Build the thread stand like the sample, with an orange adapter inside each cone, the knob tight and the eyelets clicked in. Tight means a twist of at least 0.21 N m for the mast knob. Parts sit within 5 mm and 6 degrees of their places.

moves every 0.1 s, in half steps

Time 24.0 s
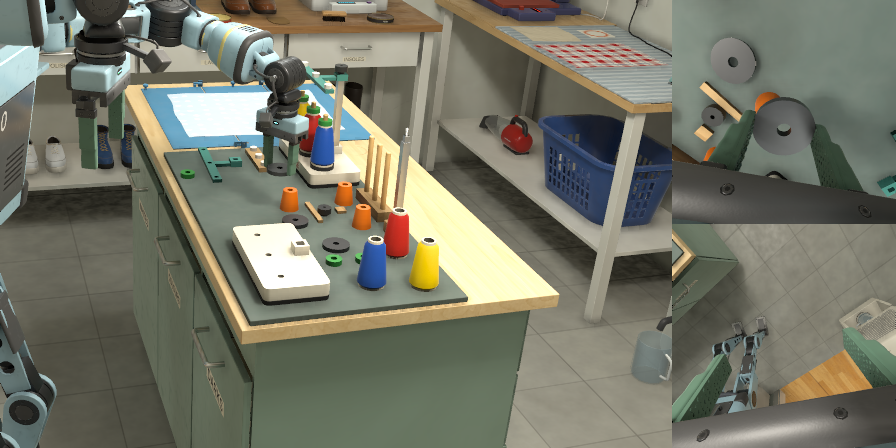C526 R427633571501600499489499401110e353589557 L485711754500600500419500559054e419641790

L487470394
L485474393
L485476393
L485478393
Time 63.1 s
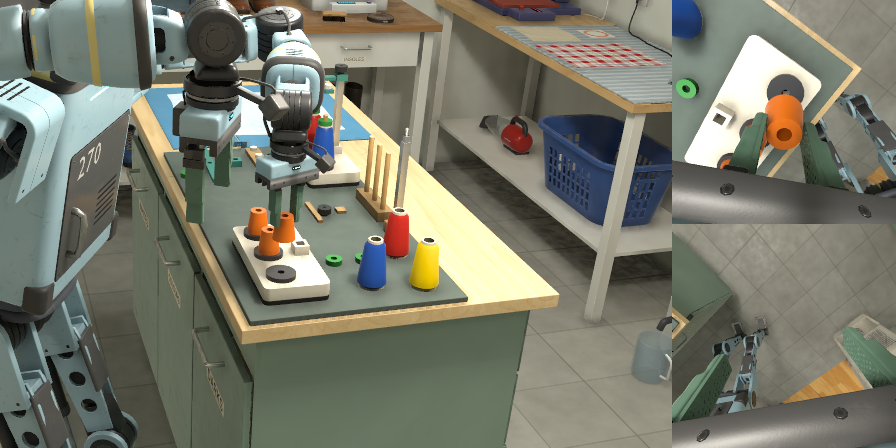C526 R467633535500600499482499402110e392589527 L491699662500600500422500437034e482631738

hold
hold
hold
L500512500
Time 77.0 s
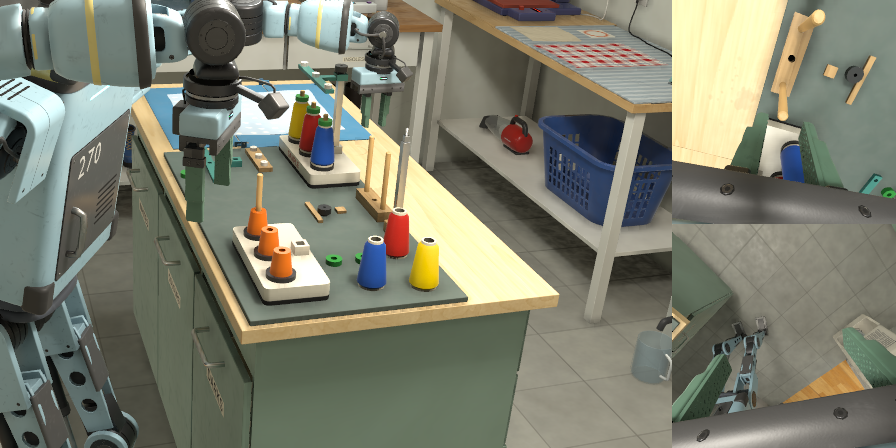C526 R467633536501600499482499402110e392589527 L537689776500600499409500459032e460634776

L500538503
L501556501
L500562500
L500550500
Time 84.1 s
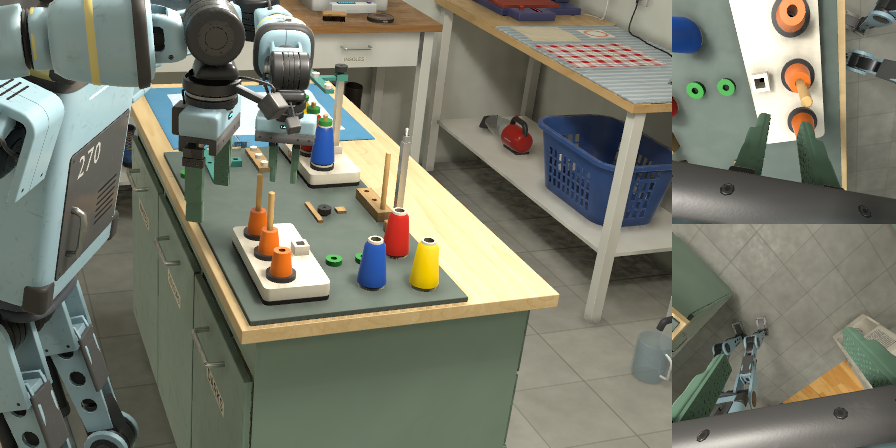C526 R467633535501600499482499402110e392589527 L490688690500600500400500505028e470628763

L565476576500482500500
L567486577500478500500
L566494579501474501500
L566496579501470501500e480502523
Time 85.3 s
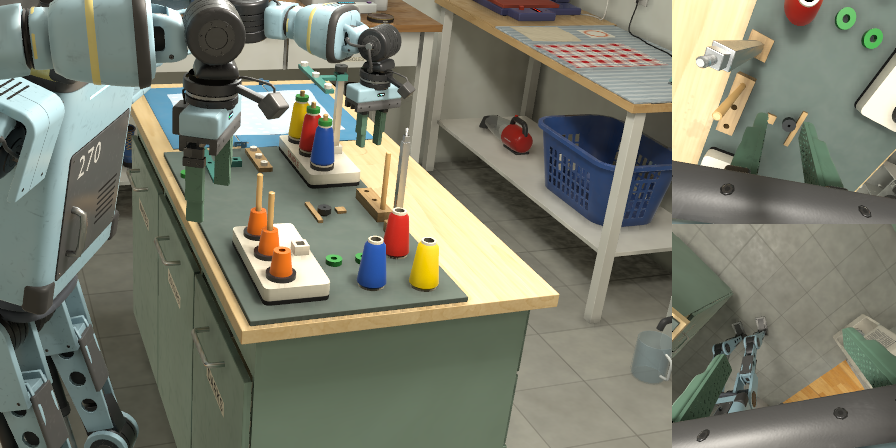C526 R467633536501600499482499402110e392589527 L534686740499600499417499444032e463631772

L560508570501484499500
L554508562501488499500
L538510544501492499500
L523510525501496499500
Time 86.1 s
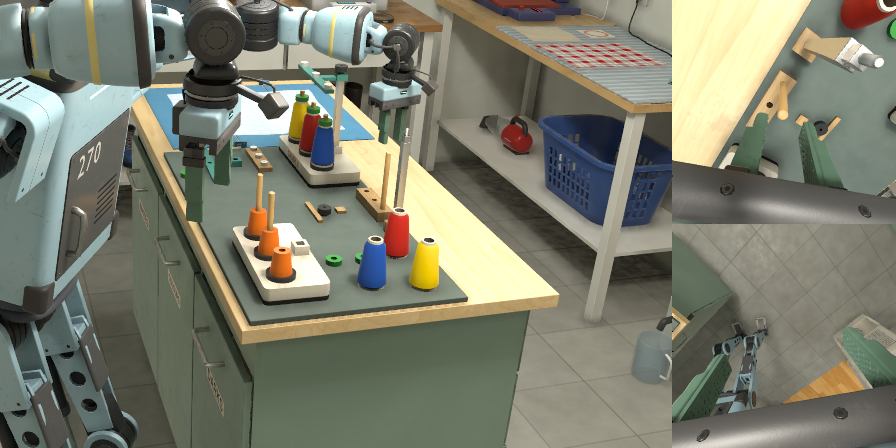C526 R467633536501600499482499402110e392589527 L545689753500600500422500437032e469633765

L500518500e503498500
L501540501
L501558501
L500562500
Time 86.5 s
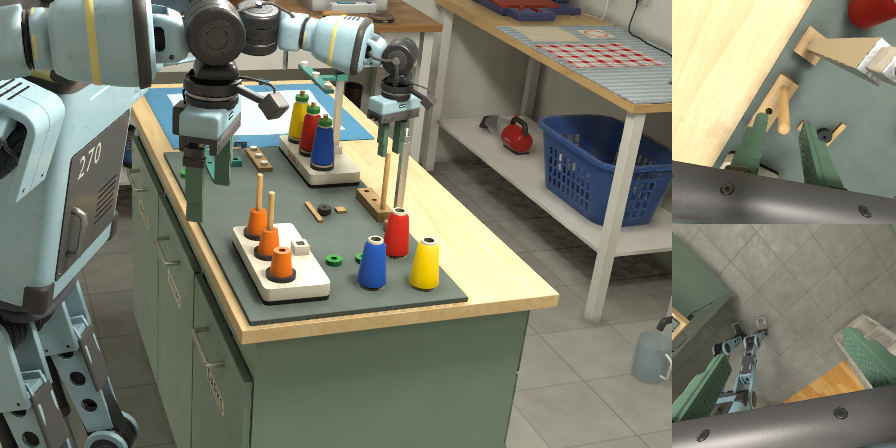C526 R467633536501600499482499402110e392589527 L545698753500600500422500437032e469635765

L500548500
L500530500500500500468
L500514500
L500506500
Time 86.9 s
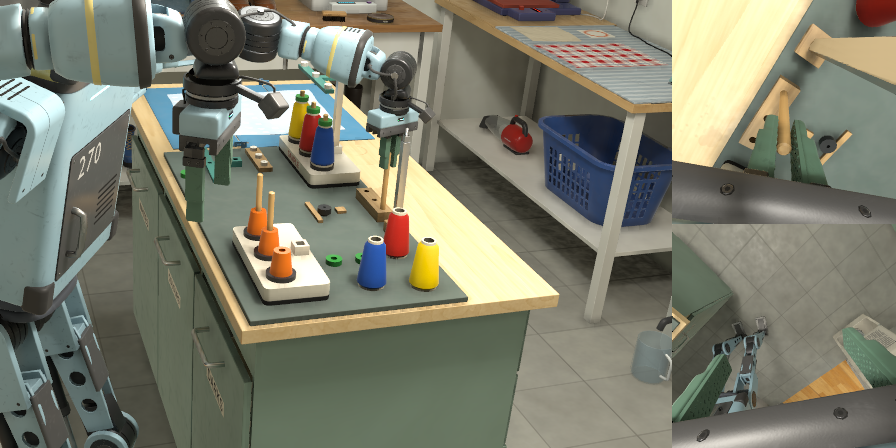C526 R467633536501600499482499402110e392589527 L545704753500600500422500437011e470639765

L500502500
hold
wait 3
L500482500
L499460499
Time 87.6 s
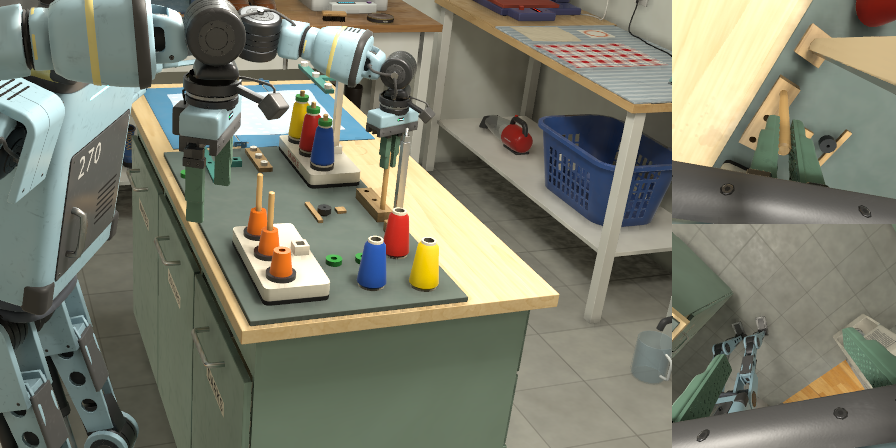C526 R467633536501600499482499402110e392589527 L545704753500600500422500437011e470638765

L497442494
L491440486
L476450459
L461462431
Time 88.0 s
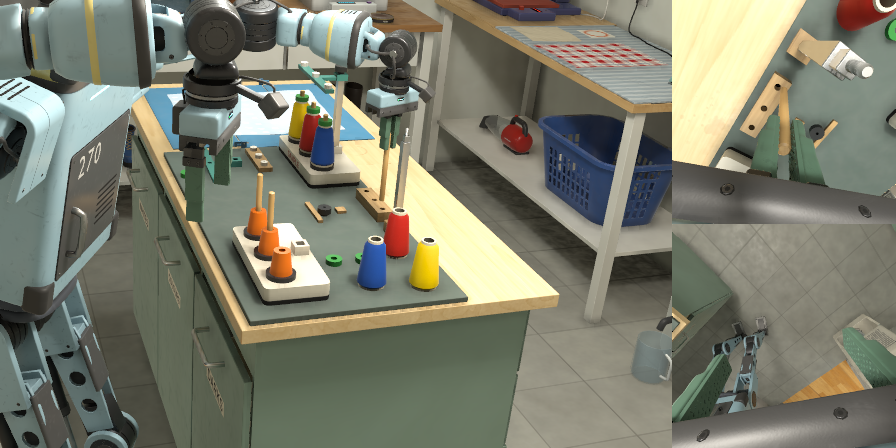C526 R467633536501600499482499402110e392589527 L542691749500600500422500437011e468633767

L451470415
L449472410
L447476408e494480503
L447478406
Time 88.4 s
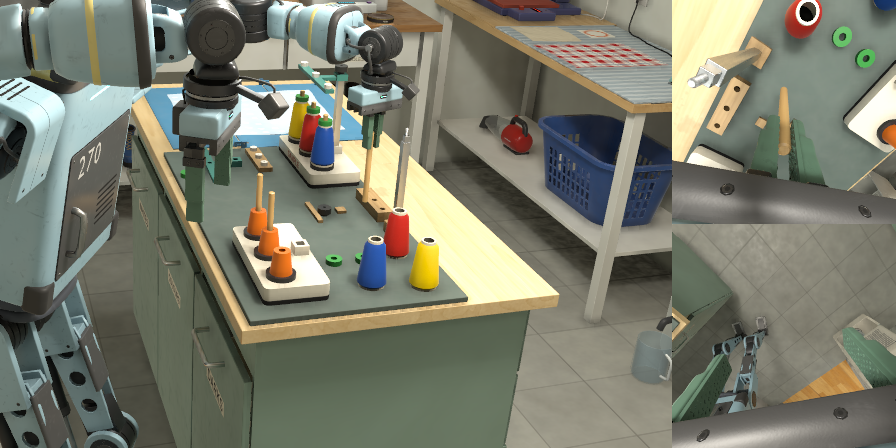C526 R467633536501600499482499402110e392589527 L533685732500600500422501437011e465630769

L447480403
L447480406
L447482406
L447482406
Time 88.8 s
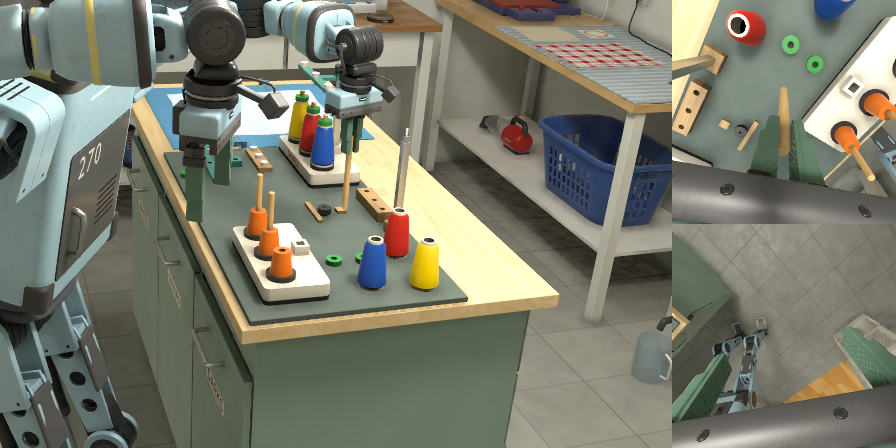C526 R467633536501600499482499402110e392589527 L521681712500600500422500437011e467627766

L447482406e520478466
L447482406e521474462
L446482404e524476456
L446486407e527482450
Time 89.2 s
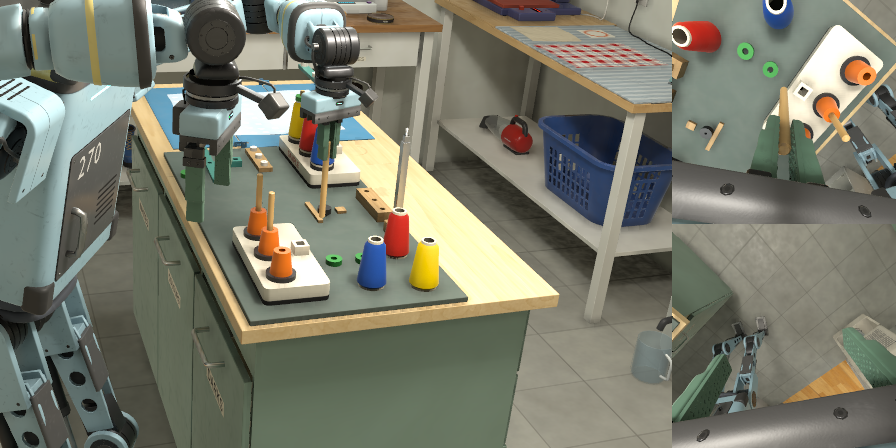C526 R467633536500600499482499402110e392589527 L507677689500600501422500437011e472622757

L447484406e525480443
L447486406e525480438
L449490410e522482435
L454498421e519488440
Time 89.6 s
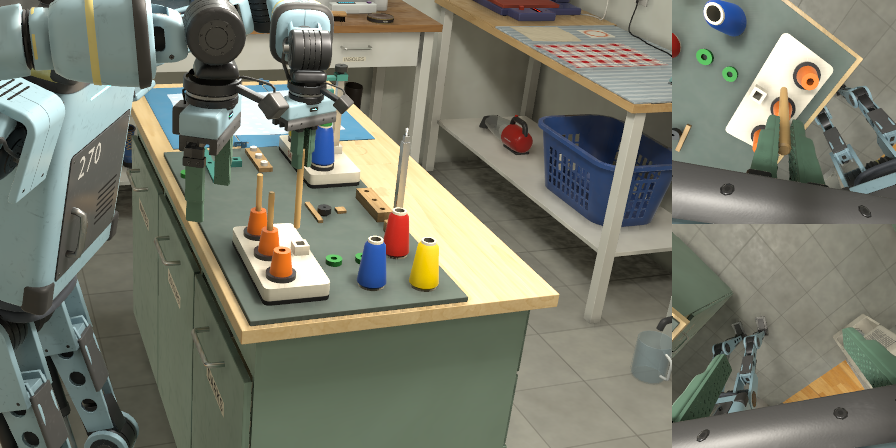C526 R467633536501600499482499402110e392589527 L496674671500600501422500437011e478618744

L470504445e512492459
L483514472
L493510490
hold
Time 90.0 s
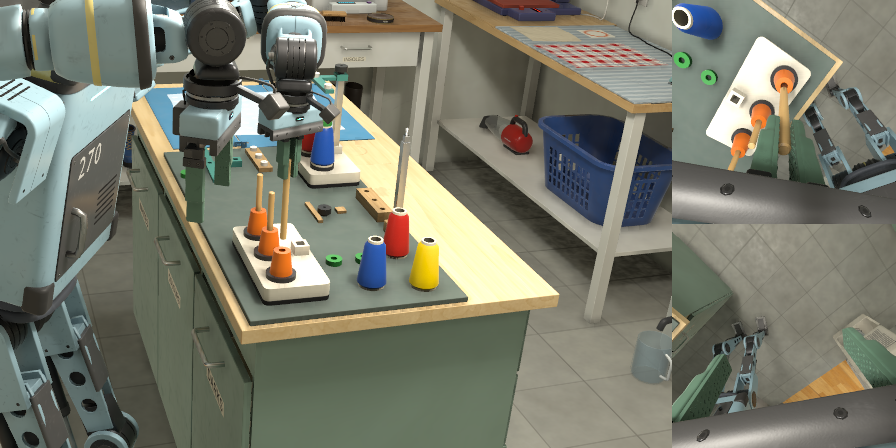C526 R467633536501600499482499402110e392589527 L490675661500600500422500437011e480617737

hold
hold
L503514500
L503528500500502500500
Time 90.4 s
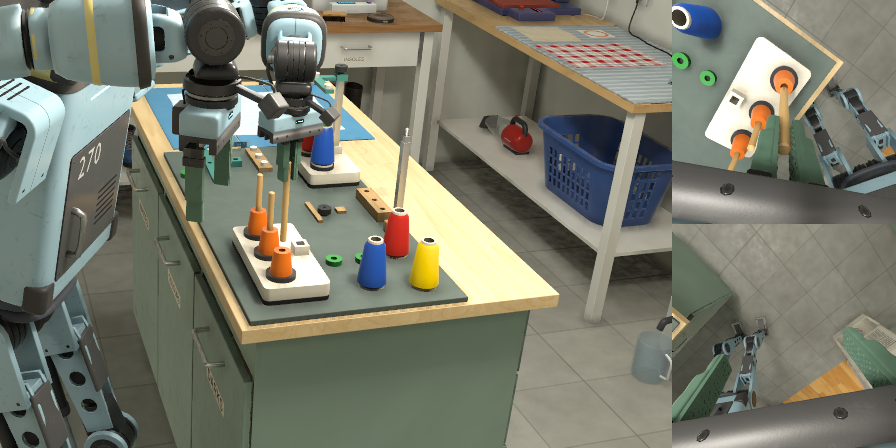C526 R467633536501600499482499402110e392589527 L491678661499600500422500437011e480617737

L500534500500514500500
L499534499500528500500
L500544500500534500500
L500554500499534499500
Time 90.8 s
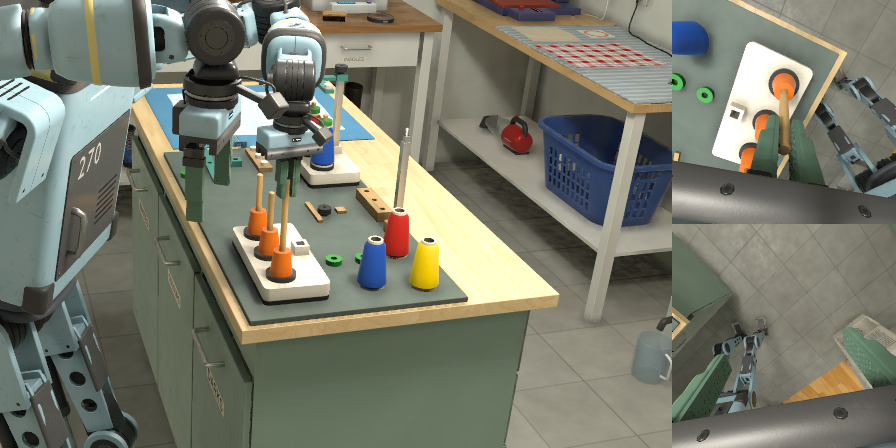C526 R467633536501600499482499402110e392589527 L491686661500600501411500454011e481622737

L500556500499534499500
L500548500500534500500
L500534500500534500500
L500524500500532500500
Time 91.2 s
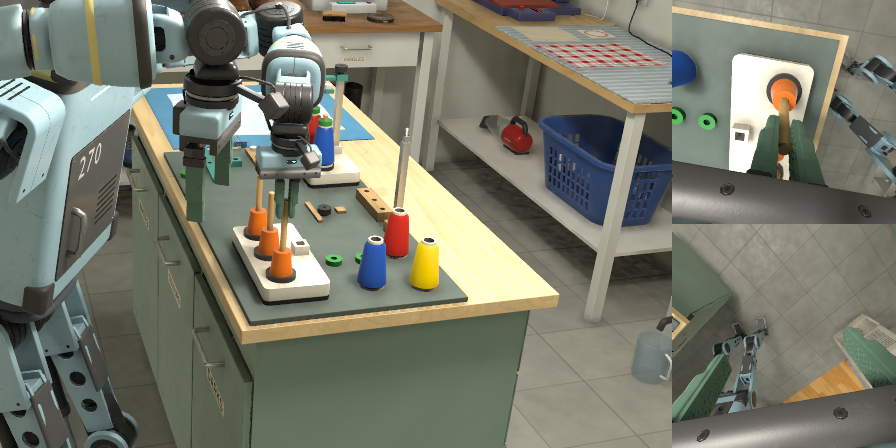C526 R467633536501600499482499402110e392589527 L491695661500600500403500475011e482628736

L499526501500520500500
L499536501
L500528500
L500518500
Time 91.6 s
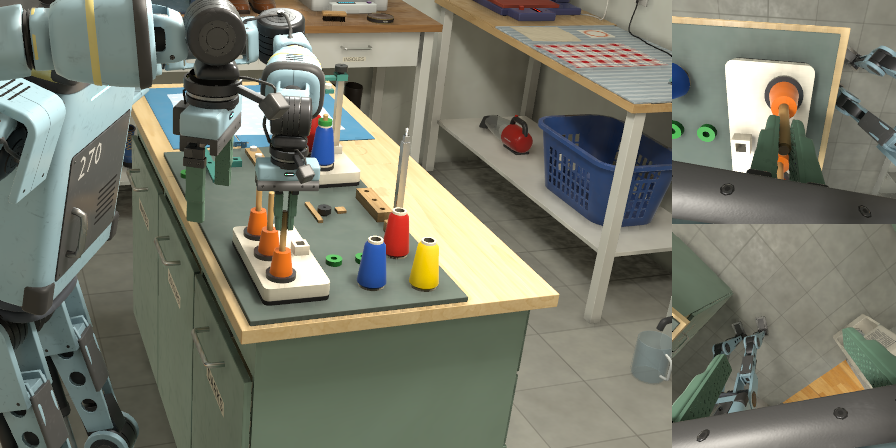C526 R467633536501600499482499402110e392589527 L490701661500600500401500484011e483632736

L500508500500500500500
hold
hold
hold
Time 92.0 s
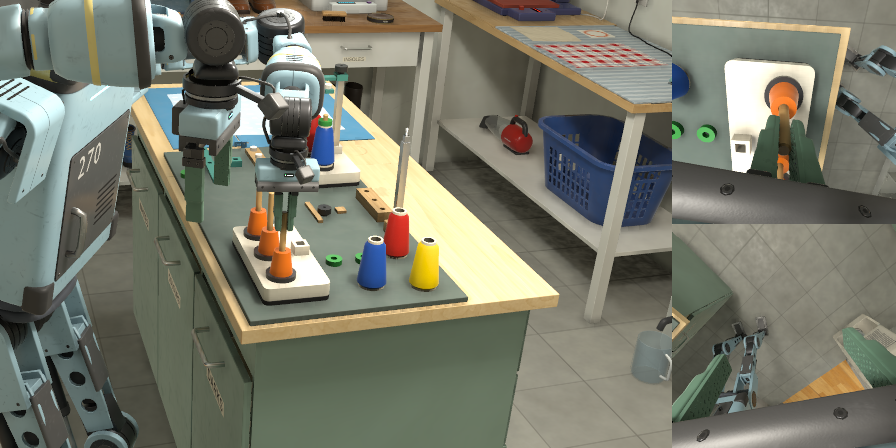C526 R467633536501600499482499402110e392589527 L490701661500600500401500484011e483632736

L500506500500500500517
hold
hold
hold
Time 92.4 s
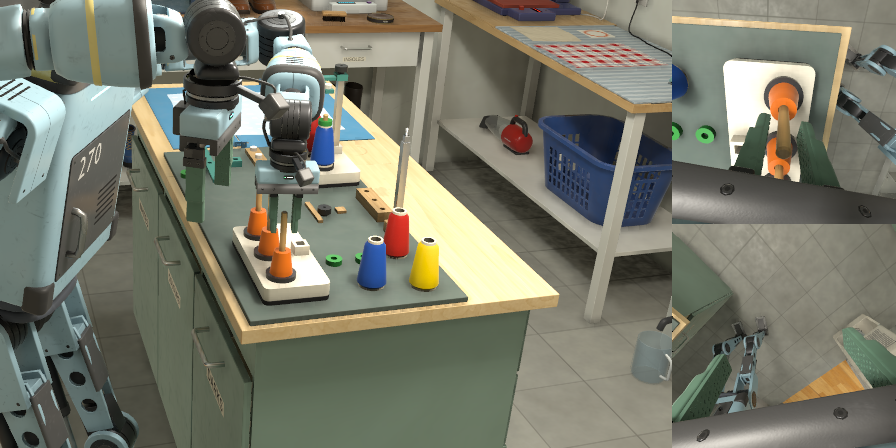C526 R467633536501600499482499402110e392589527 L490702661500600501401500484028e483633736

hold
hold
hold
hold
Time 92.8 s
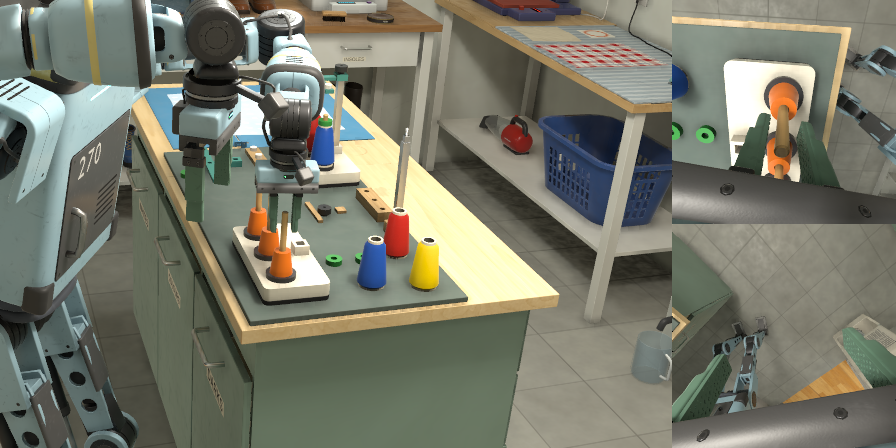C526 R467633536501600499482499402110e392589527 L490702661500600500401500484028e483632736

hold
L500480500e497482500
L503458503
L514442511
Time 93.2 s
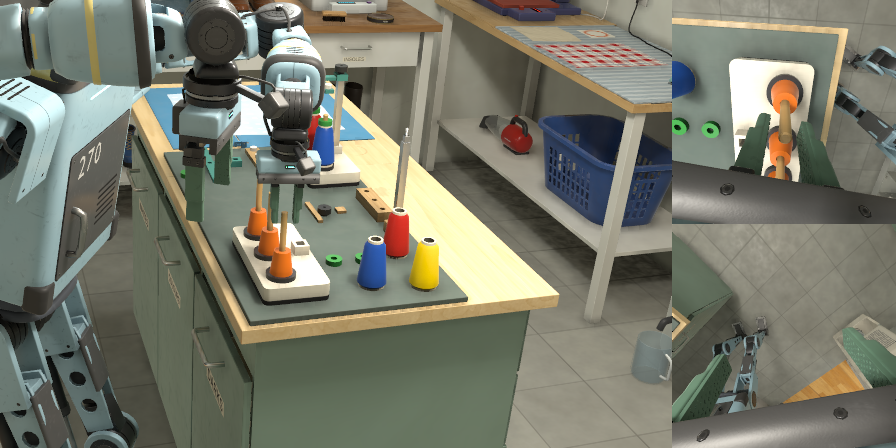C526 R467632536501600499482499402110e392589527 L491698661500600500401500484028e482629736

L530444527500498500500
L555462546500494500500
L575484563500492500536
L584502572500492500500
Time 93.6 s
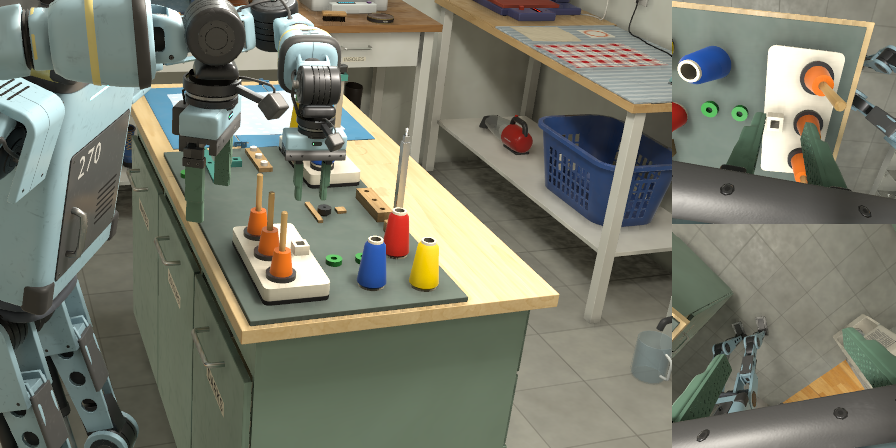C526 R467633536501600499482499402110e392589527 L504689672500600500402500480043e480627744

L584512572500490500500
L582518570500486500500
L581522569500486500500
L580524570500486500500e497512509
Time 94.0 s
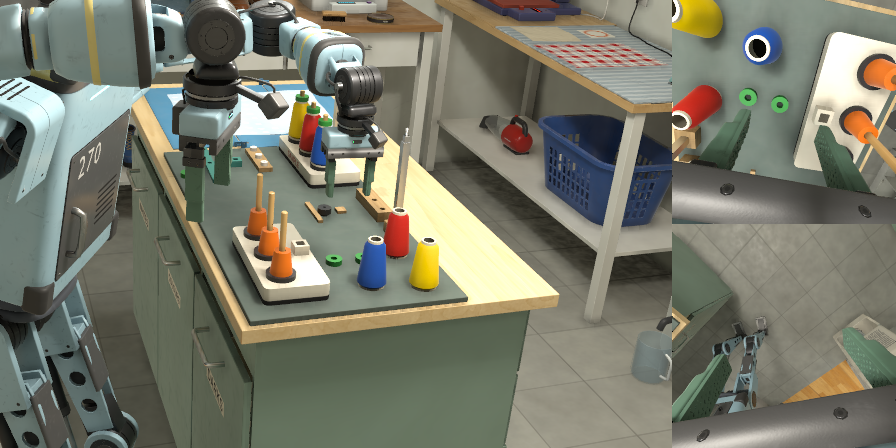C526 R467633536501600499482499402110e392589527 L520693685500600500404499472064e478631749

L581524569501486499500e500510503
L581526569501486499500e504516496
L577530567500488500500e508522489
L575526563500492500500
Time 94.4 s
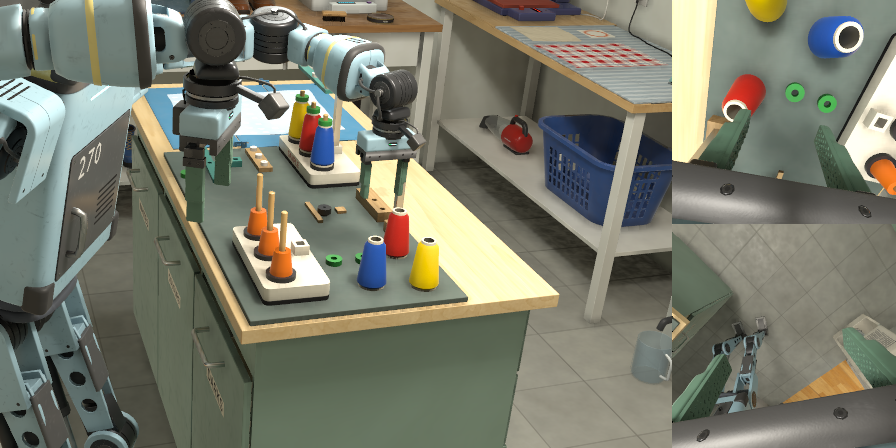C526 R467632536501600499482499402110e392589527 L540699702499600499408499462064e479634749

L567528558501494499500
L548526539
L528518522
L511510508
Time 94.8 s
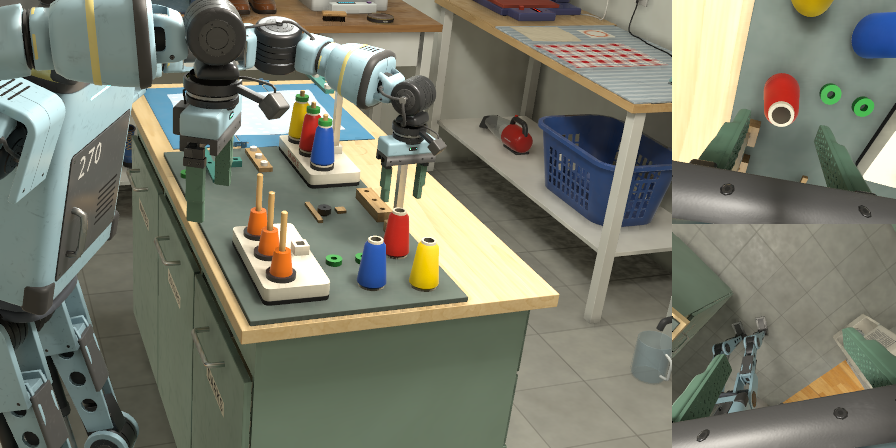C526 R467633536501600499482499402110e392589527 L549703710500600500408500460064e481638744

L503504503
hold
hold
L500514500
L500530500
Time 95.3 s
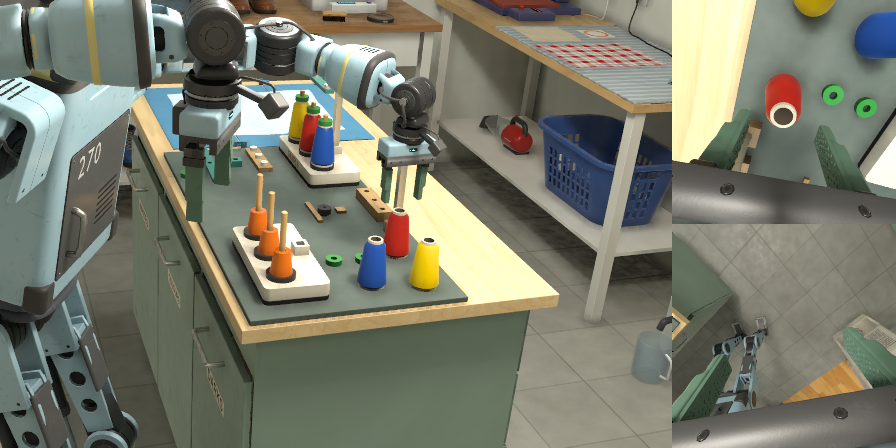C526 R467633536501600499482499402110e392589527 L549705710500600500408500460064e481639744

L499546501
L500552503
L500542500
L500526500500500500475
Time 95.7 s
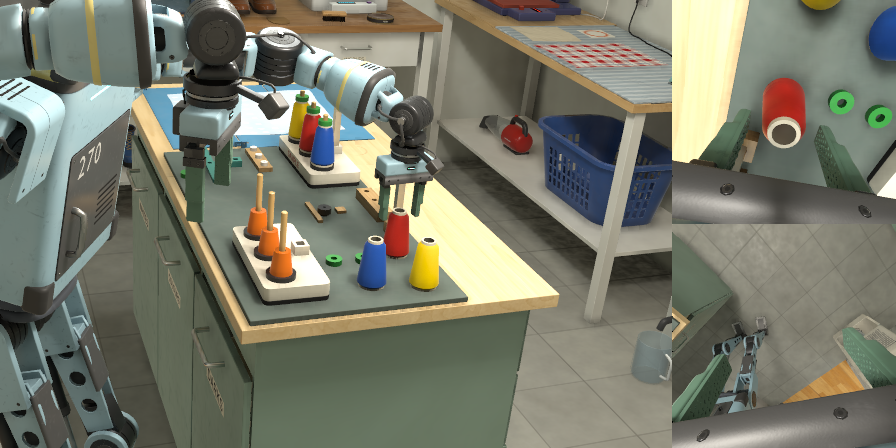C526 R467633536501600499482499402110e392589527 L549715710500600500408500460064e481644743

L500512500
hold
hold
hold
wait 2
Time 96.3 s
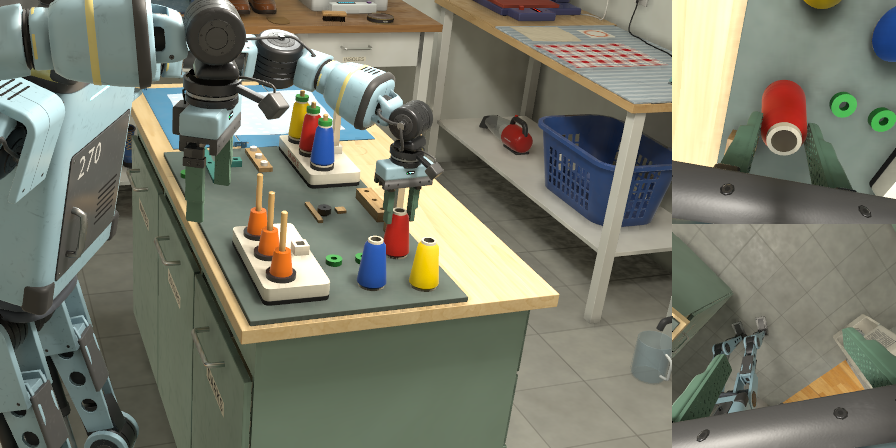C526 R467633536501600499482499402110e392589527 L549716710500600500408500460042e481645742

L497482497
L491460494
L470438487
L446426478
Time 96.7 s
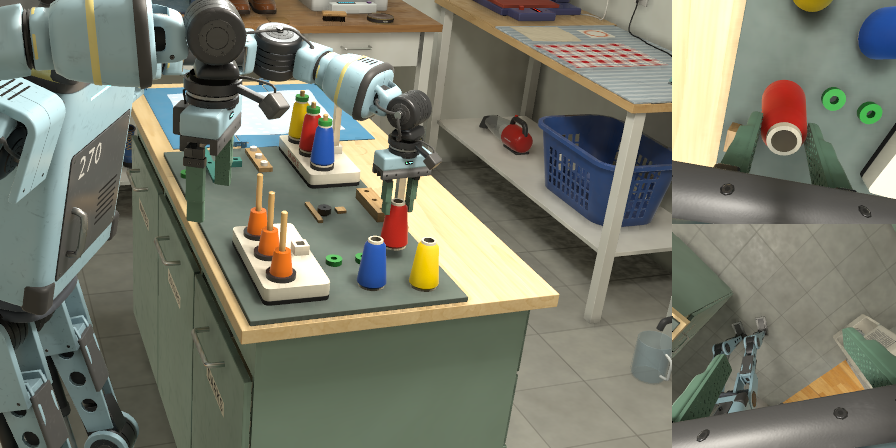C526 R468633536501600499482499402110e392589527 L546709709500600500408500460042e480641746

L429424469
L422430465
L419436465e476460538
L418438464e479462530
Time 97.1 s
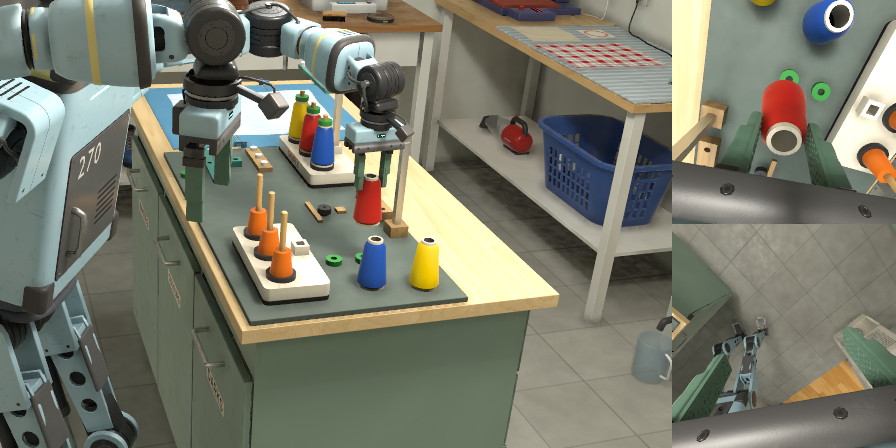C526 R467633536501600499482499402110e392589527 L530693702500600500408500460042e475632756

L416440462e479466524
L414440462
L414444462
L412448461
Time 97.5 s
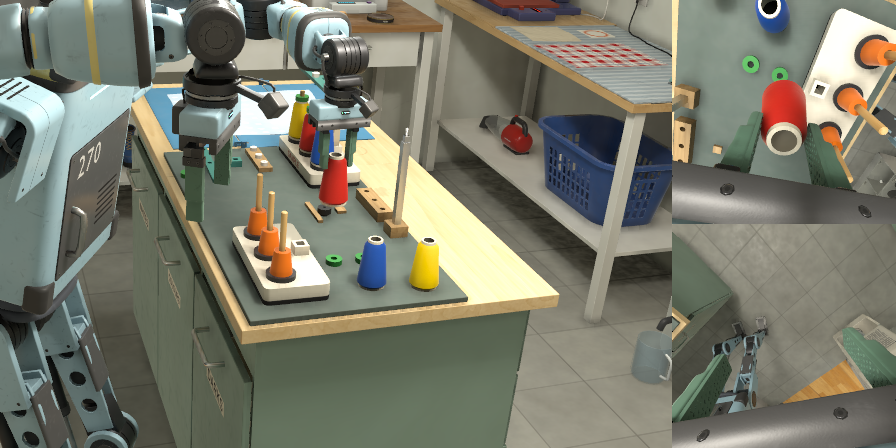C526 R467633536501600499482499402110e392589527 L511681694500600500408500460042e471625760

L412446461
L412448461
L415456461e494466494
L422464465
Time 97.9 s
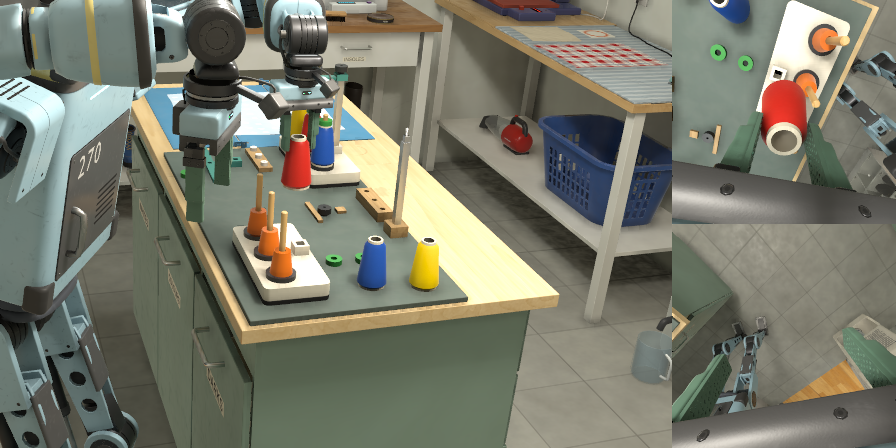C526 R467633536501600499482499402110e392589527 L492671687500600500408500460042e470619760

L443482475
L466500483
L484506493
hold
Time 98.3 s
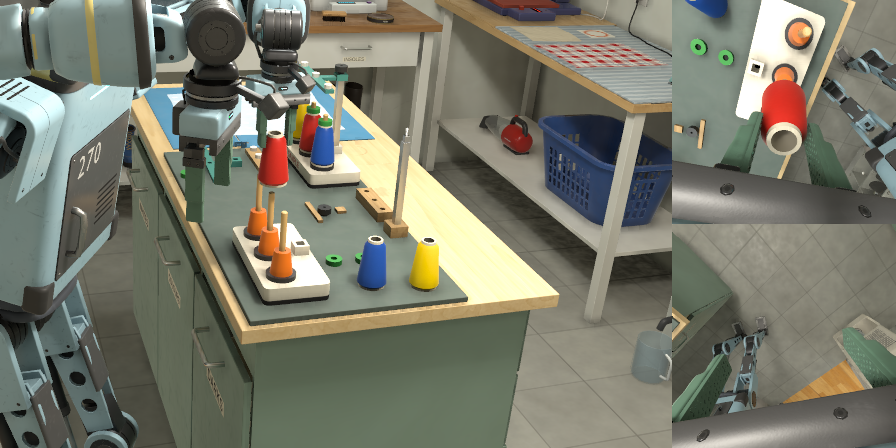C526 R467633536501600499482499402110e392589527 L483669683500600501408500460042e470616758

L500500500
hold
L500502500
L500516500
L500534500
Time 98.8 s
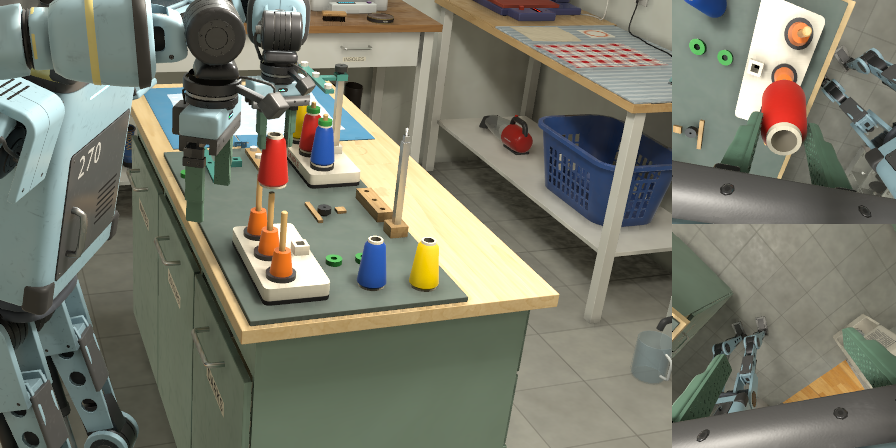C526 R467633536501600499482499402110e392589527 L483671683500600500408500460042e470617758

L500550500
L501562499
L500574500e508528500
L500580500e510530499
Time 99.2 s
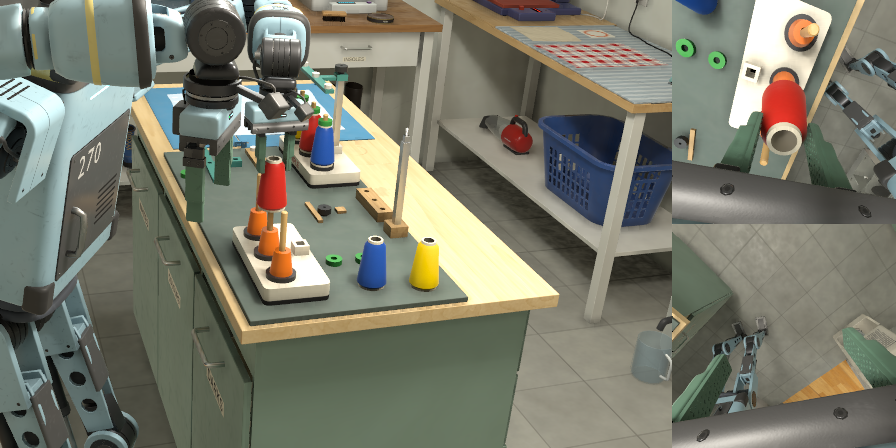C526 R467633536501600499482499402110e392589527 L484684683499600500408500460042e472623758

L500578500e510534499
L500572500e510534496
L500562500e507528496
L499552499
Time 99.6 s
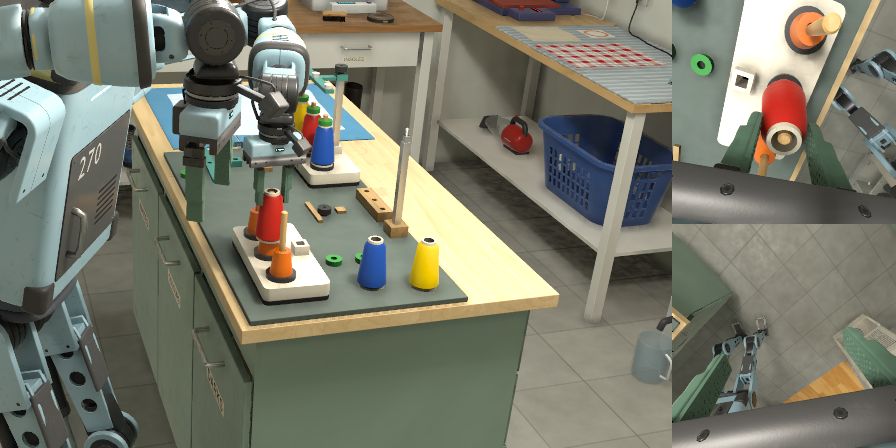C526 R467633536501600499482499402110e392589527 L484700683499600500408499460042e474630757

L500536500
L500524500500500500518
L500512500
hold
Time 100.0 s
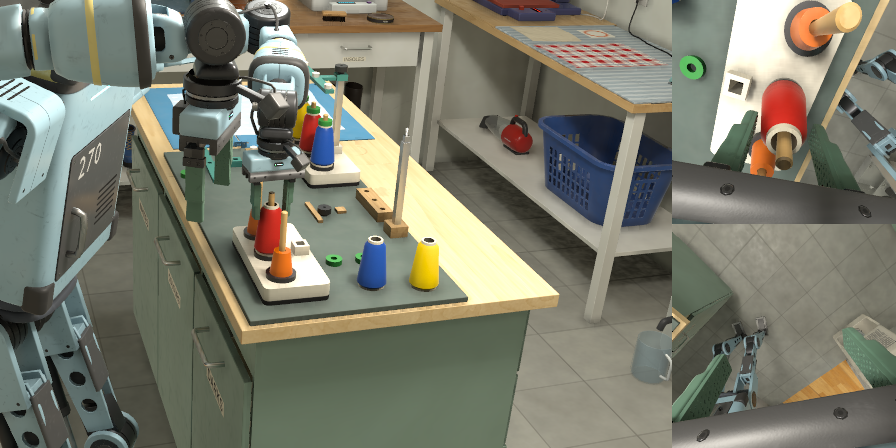C526 R467633536501600499482499402110e392589527 L484705683499600500408500460051e475633757

hold
hold
hold
L500482500
L501462501
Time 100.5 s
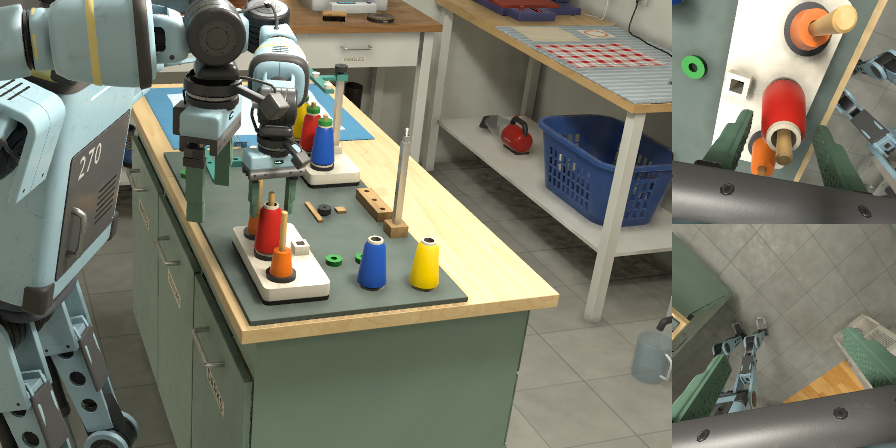C526 R467633536501600499482499402110e392589527 L484703683499600500408500460060e475632757

L508438500
L521426496
L547438493
L569464490500500500504e508480477
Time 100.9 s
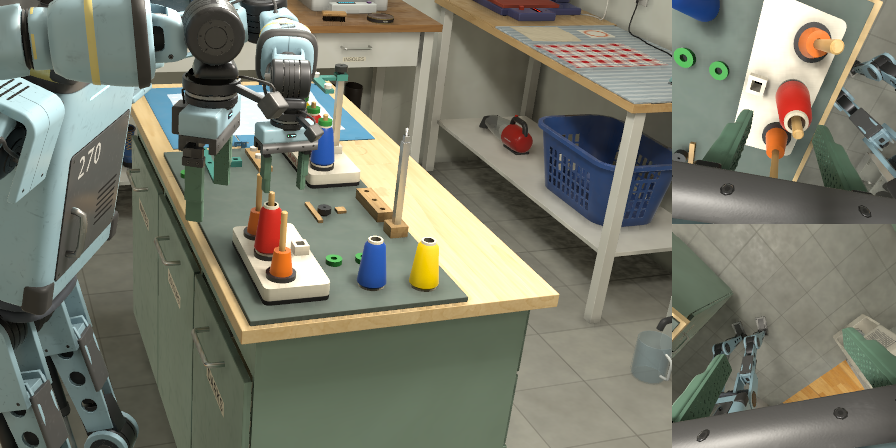C526 R467632536501600499482499402110e392589527 L489691682500600500408500460060e474627757

L586490487
L595510487
L595526487
L593532485
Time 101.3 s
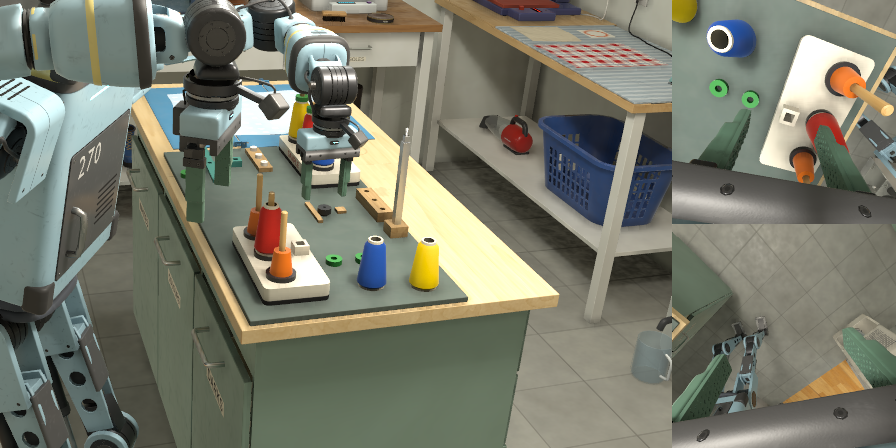C526 R467633536500600499482499402110e392589527 L508691679499600500408499460064e478628749

L592536487
L589538487
L582538488
L572536490
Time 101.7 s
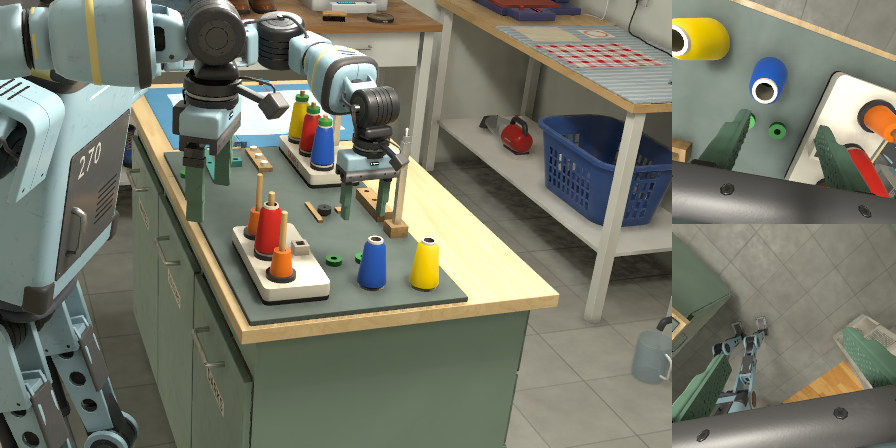C526 R467633536501600499482499402110e392589527 L529700675499600500408499460064e483634737

L549530493
L527522496
L511512500
L503504500
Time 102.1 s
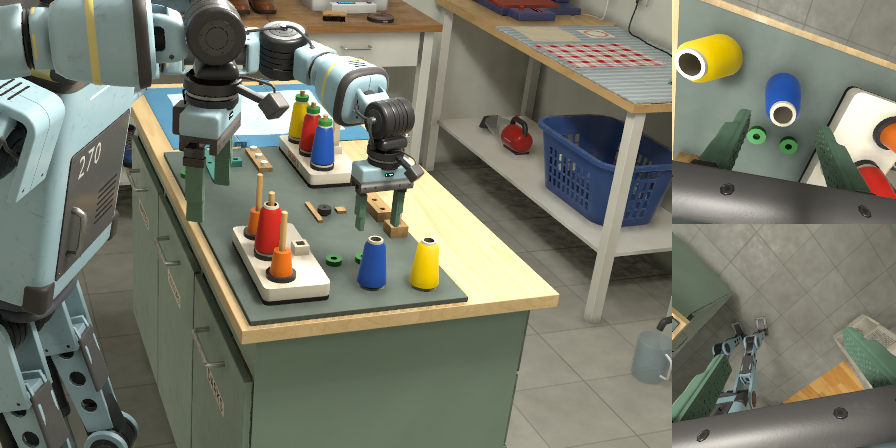C526 R467633536501600499482499402110e392589527 L535704674500600500408500460064e484637731

hold
hold
L501516501
L501532501
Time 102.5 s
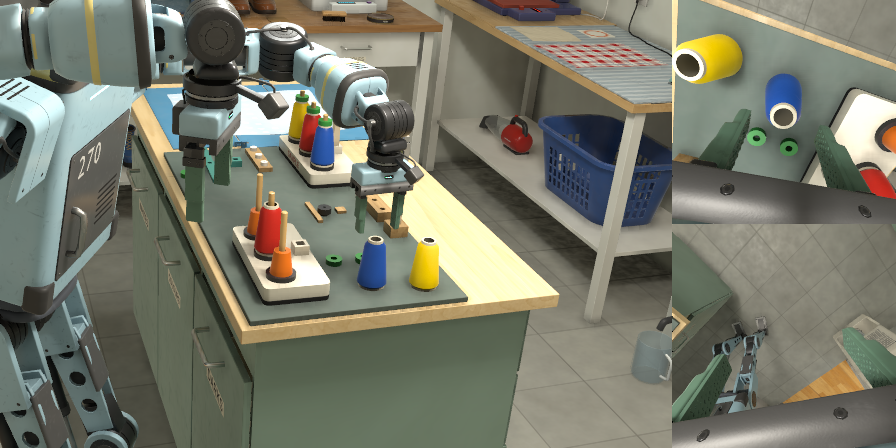C526 R467633536501600499482499402110e392589527 L535705674500600500408500460064e484638731

L500546500e501516496
L500550500
L500542500
L500526500499500499475
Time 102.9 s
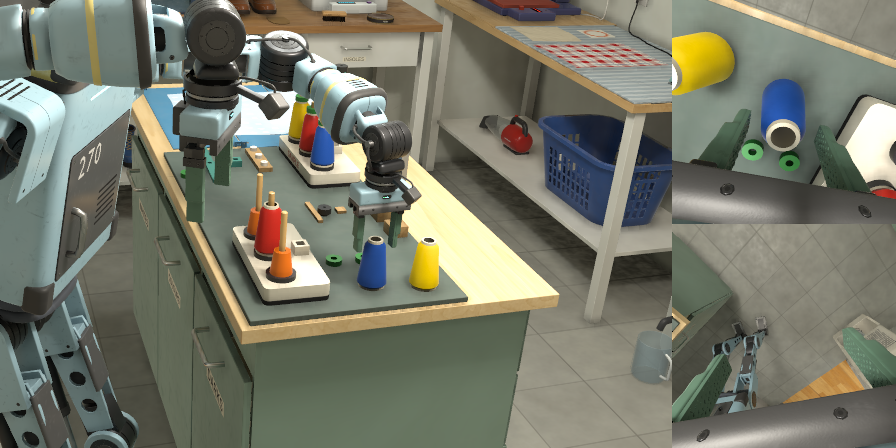C526 R467633536501600499482499402110e392589527 L535715675500600500408500460064e485642730

L501510499
L500506500
L500502500
hold
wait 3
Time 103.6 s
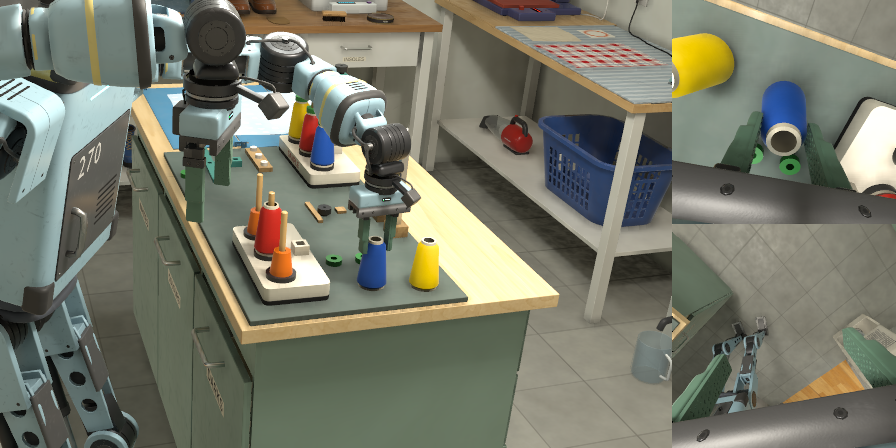C526 R467633536501600499482499402110e392589527 L535716674500600499408500460042e485643730

L500482500
L497460500
L491428497500496500500
L483408494500494500500
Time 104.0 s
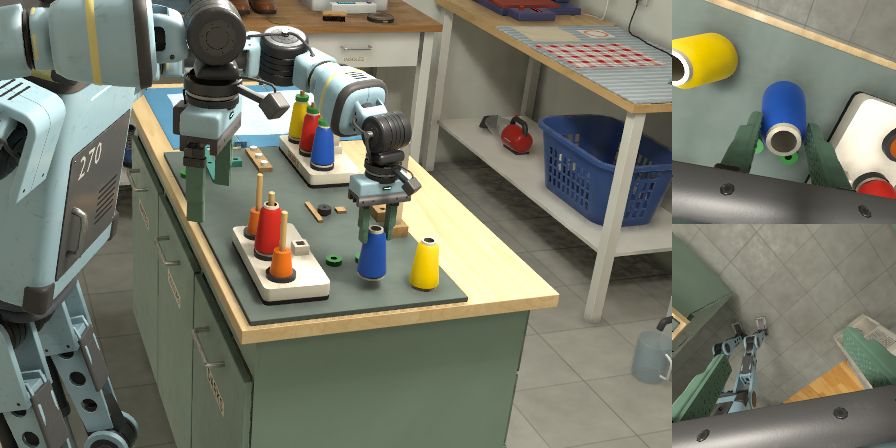C526 R467633536501600499482499402110e392589527 L534708674500600499409500459042e484639732

L469402489500492500500
L456408485500490500500
L445418482500488500500
L435424478500486500500e487450516
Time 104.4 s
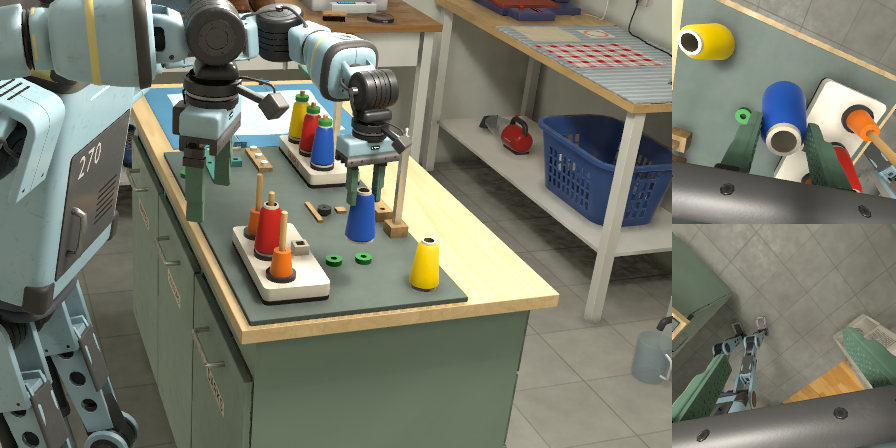C526 R467633536501600499482499402110e392589527 L525688671501600499412500452042e482628736

L425430476499484501500e487452513
L419438474499482501500
L416446474501484501500
L415448472501488501500
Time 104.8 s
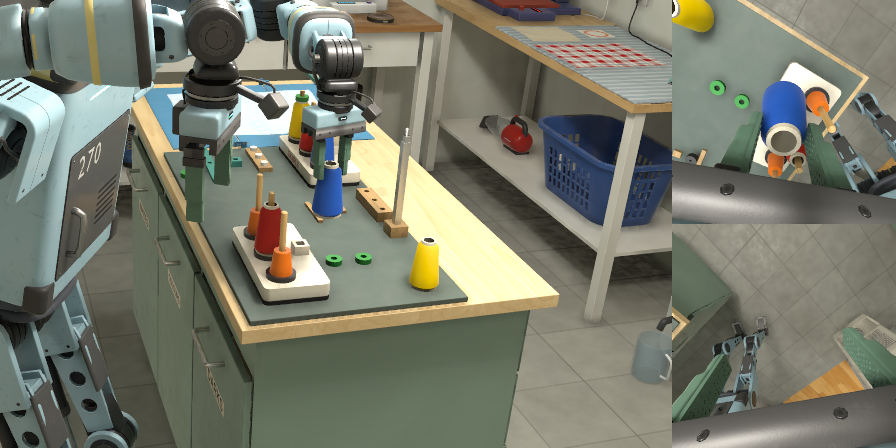C526 R467633536501600499482499402110e392589527 L508675666501600500419500442042e480619738

L418456472499490501500
L425468476
L446490483500496500500
L470504490
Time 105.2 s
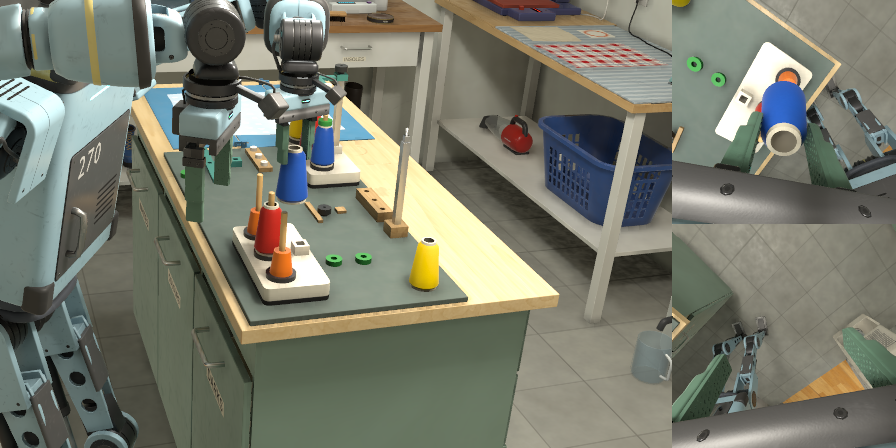C526 R467633536501600499482499402110e392589527 L492668662501600499422500438042e478614738

L489508494
hold
hold
hold
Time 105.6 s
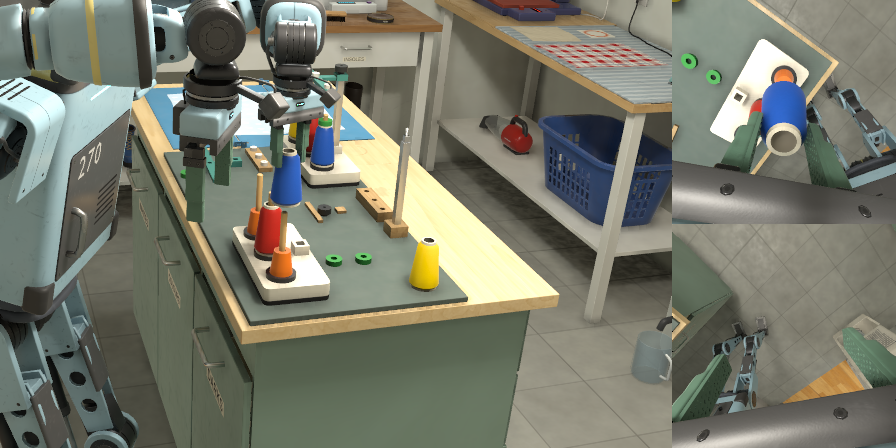C526 R467633536501600499482499402110e392589527 L491669661501600499422500437042e478614738

L500518500
L500536500e504510499
L500552500e506516500
L500562500500500500500
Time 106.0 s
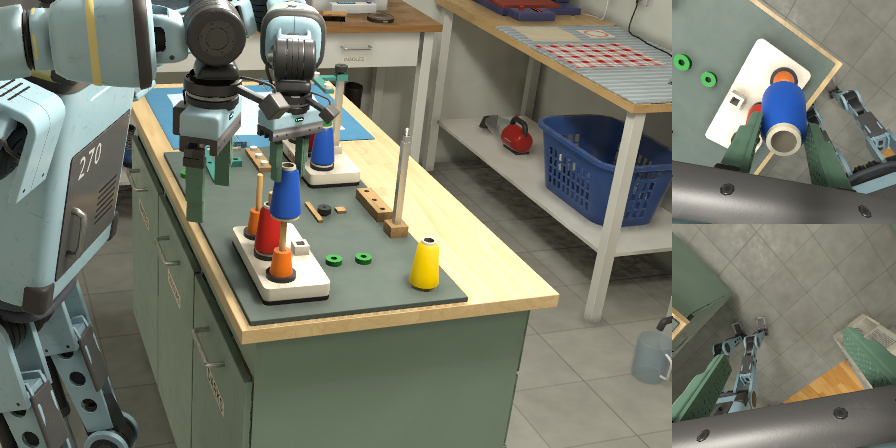C526 R467633536501600499482499402110e392589527 L491677661500600499422500437042e479616737

L500574500
L500580500
L500578500
L499572501
